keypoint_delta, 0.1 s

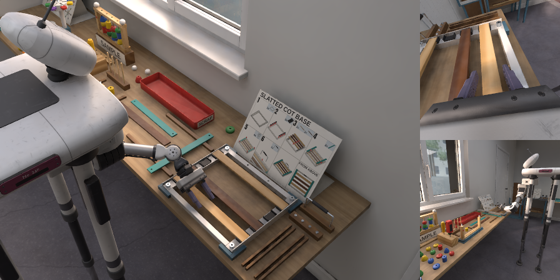R -14 1269 1021, 57 51 -65, -75 0 -66, 54. Base. Camera 1310, 0 68 73, 100 0 0

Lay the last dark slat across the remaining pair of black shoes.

R500493500500501500500501500 B500500500
